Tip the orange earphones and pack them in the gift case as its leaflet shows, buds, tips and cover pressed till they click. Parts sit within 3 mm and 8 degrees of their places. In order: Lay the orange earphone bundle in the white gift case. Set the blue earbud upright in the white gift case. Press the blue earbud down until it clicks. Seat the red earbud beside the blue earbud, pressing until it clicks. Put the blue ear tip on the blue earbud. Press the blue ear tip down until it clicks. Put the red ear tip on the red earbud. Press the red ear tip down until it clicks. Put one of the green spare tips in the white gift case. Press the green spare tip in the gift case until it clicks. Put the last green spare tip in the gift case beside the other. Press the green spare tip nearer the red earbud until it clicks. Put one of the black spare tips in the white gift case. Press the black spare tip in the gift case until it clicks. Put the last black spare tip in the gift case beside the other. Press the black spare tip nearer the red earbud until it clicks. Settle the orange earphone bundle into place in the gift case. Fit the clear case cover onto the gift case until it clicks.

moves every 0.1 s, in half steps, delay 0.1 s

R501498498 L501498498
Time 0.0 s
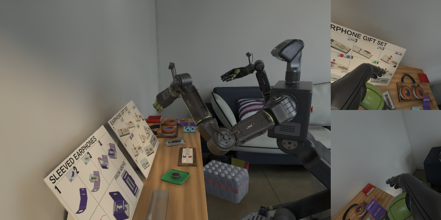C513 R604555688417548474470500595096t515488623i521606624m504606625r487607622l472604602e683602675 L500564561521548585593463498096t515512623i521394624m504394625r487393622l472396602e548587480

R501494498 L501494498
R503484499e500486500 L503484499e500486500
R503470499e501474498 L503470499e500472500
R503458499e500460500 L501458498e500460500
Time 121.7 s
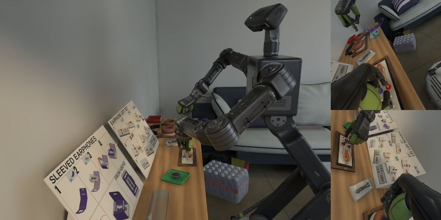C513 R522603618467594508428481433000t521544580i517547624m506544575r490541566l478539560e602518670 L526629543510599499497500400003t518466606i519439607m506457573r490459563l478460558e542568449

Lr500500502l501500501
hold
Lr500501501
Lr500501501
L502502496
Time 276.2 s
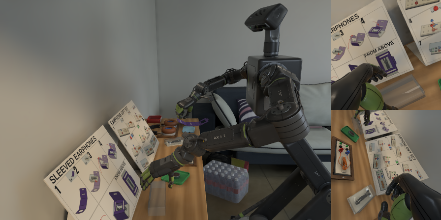C513 R521603608468595504429479433008t518531606i518563608m506544574r490540566l479539560e611550671 L487623462487597521599513501078t515499625i521406626m504404625r488404622l472404607e576551414

L503532499t500502500i500499500
Li500498500
L502500501
hold
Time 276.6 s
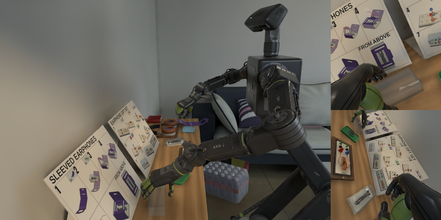C513 R521603608468595505429479433008t518531606i518563608m506544574r490540566l479539560e611550671 L487629462487597521599513501079t515500625i521406626m504405625r488405622l472404607e576554414

Lm500501500l500501500
Lt500497500i500504500m500505500r500504500l500504502
Ll500502501
Lm500505500r500504500l500511502
Lt500497500i500504500m500505500r500505500l500508501
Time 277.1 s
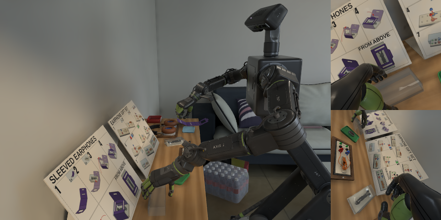C513 R521603608468595505429479433008t518531606i518563608m506544574r490540566l479539560e611550671 L487629462487597521599513501072t515498625i521409626m504410625r488409622l472410609e576554414

Lm500505500l500506500
Lt500497500i500504500m500505500r500505500l500499500
Lt500497500i500504500m500505500r500505500
Li500504500m500505500r500505500
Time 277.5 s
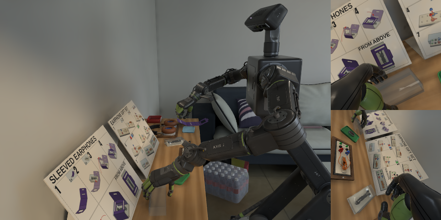C513 R521603608468595505429479433008t518531606i518563608m506544574r490540566l479539560e611550671 L487629462487597521599513501064t515494625i521414626m504417625r488415622l472414609e576554414

Lt500497500i500504500m500505500r500505500
Lt500497500i500504500m500505500r500505500
Lt500502500i500505500m500500499r500505500
Li500505500m500499500r500501500
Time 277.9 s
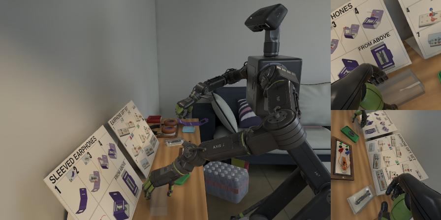C513 R521603608468595505429479433008t518531606i518563608m506544574r490540566l479539560e611550671 L487629462487597521599513501059t516494625i521420626m504420625r488421622l472414609e576554414

Li500505500
Li500501500r500501500
Lt500492500i500503500m500502500
Lt500485499i500506499m500504499r500502499l500501500
Lt500481499i500508499m500505499r500503499
Lt500484499i500509498
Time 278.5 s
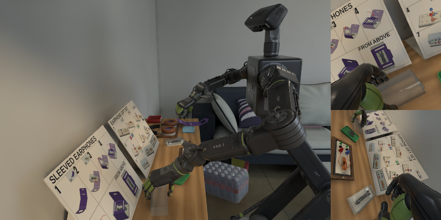C513 R521603608468595505429479433008t518531606i518563608m506544574r490540566l479539560e611550671 L487629462487597521599513501056t516493625i521422626m504421625r488421621l472414609e576554414

Lt500482498i500512498m500506499l500501500
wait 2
Ll500501500
hold
L502480501
L502454501
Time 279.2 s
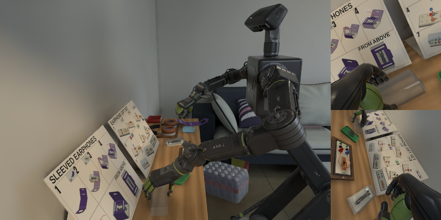C513 R521603608468595505429479433008t518531606i518563608m506544574r490540566l479539560e611550671 L487629462487597521599513501055t516493624i521422625m504422625r488422621l472417609e576553414

L502436501
L504432502
L509440516
L518456537
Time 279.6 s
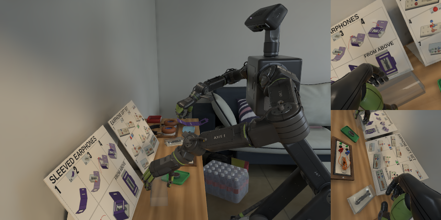C513 R521603608468595505429479433008t518531606i518563608m506544574r490540566l479539560e611550671 L487617463487597521599514501055t516493624i521422625m504422625r488422621l472417609e577546412

L526472560
L533482577
L538490589500502500500
L541496596
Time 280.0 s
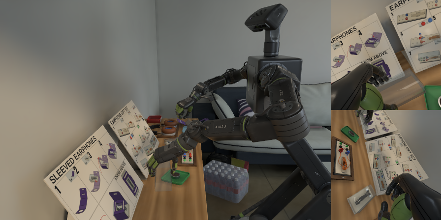C513 R521603608468595505429479433008t518531606i518563608m506544574r490540566l479539560e611550671 L493611476487597521599514501055t516493624i521422625m504422625r488422621l472417609e575550414

L543498597500504500500
L542498598e468552533
L542498598500504500500
L542498598
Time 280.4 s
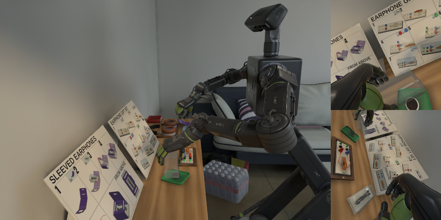C513 R521603608468595505429479433008t518531606i518563608m506544574r490540566l479539560e611550671 L502611498487597521599514498055t516493624i521422625m504422625r488422621l472417609e569562421

L542500598500504500500
L542498598
L542498598500504500500e463562576
L544498599500504500500e464558583
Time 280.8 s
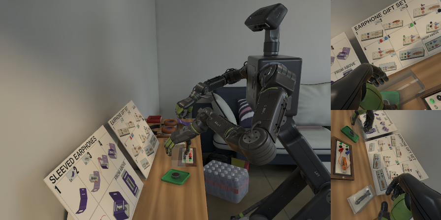C513 R521603608468595504429479433008t518531606i518563608m506544574r490540566l479539560e611550671 L510611519487597521599514496055t516493624i521422625m504422625r488422621l472417609e561577436

L542498598500504500500e468556592
L543500597501504498500e473550595
L540504588e480542590
L535510578500502500500e490534581
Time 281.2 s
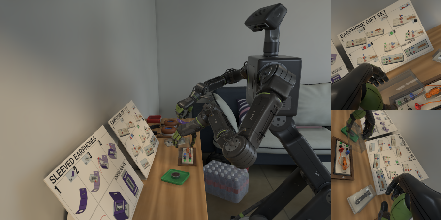C513 R521603609468595504429479433008t518531606i518563608m506544574r490540566l479539560e611550671 L519611540489597522599513493055t516493624i521422625m504422625r488422621l472417609e555588456

L530518566e499528568
L525526555e504524555
L516522536
L508508514
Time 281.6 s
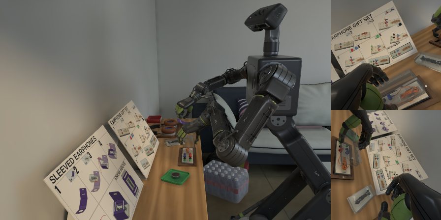C513 R521603609468595504429479433008t518531606i518563608m506544574r490540566l479539560e611550671 L525616554489597521599513493055t516493624i521422625m504422625r488422621l472417609e556593468

hold
hold
L501498498
hold
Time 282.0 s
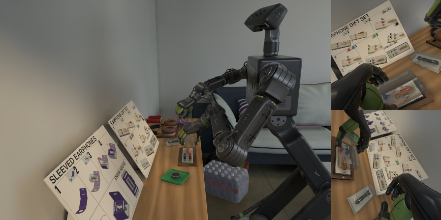C513 R521603609468595504429479433008t518531606i518563608m506544574r490540566l479539560e611550671 L526617555489597521599513493055t516493624i521422625m504422625r488422621l472417609e556593468

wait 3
L502498496
hold
L502498496
hold
hold
L493506496499502502500
L486512497499504502500
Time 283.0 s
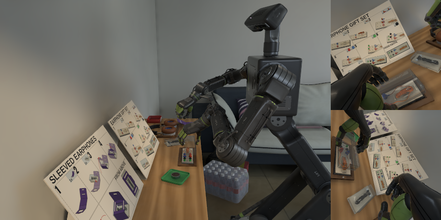C513 R521603609468595504429479433008t518531606i518563608m506544574r490540566l479539560e611550671 L525617555489597522599513492055t516493624i521422625m504422625r488422621l472417609e556593468

L488518498499504502500
L495524497
L501528498
L501526498
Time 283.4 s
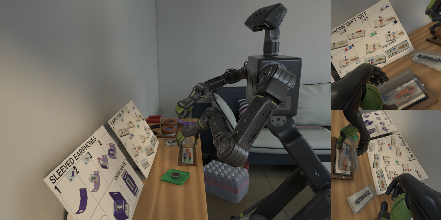C513 R521603609468595504429479433008t518531606i518563608m506544574r490540566l479539560e611550671 L523622555488597521599514490055t516493624i521422625m504422625r488422621l472417609e557593466

L501514498
hold
hold
L502502496t501479498i499512498l500501500
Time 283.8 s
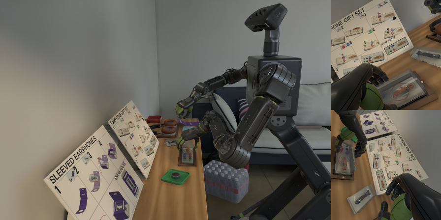C513 R521603609468595504429479433008t518531606i518563608m506544574r490540566l479539560e611550671 L523625555488597521599514490055t516493624i521422625m504422625r488422621l472417609e558594466

L501508498t501478498i499513498m500506499
L501510498t501477498
L501508498l500501500
L501510498
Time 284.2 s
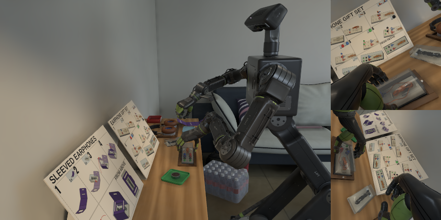C513 R521603609468595504429479433008t518531606i518563608m506544574r490540566l479539560e611550671 L523627555488597521598514490055t516493624i521422625m504422625r488422621l472418609e559594466

L502512496
L502510496
L502514496e499498497
L502518496
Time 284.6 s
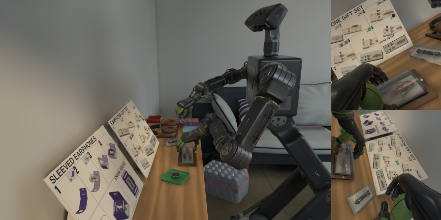C513 R521603609468595504429479433008t518531606i518563608m506544574r490540566l479539560e611550671 L523628555488597522598515490055t516492624i521422625m504422625r488422621l472418609e559594465

L502520496
L502520496
hold
hold
